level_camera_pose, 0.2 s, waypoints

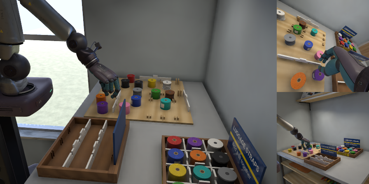R -109 368 796, 4 100 9, 93 0 -36, 15, tips 15 32 124, 24 62 125, 6 62 125, -10 40 66, -21 39 59. Base. Camera 455, 1 41 91, 100 -2 0
R473592449504600509593500464015t500500500i500500500m500500500r500500500l500500500 B500500500

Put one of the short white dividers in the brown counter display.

R475593458501600503599500483014m500499500
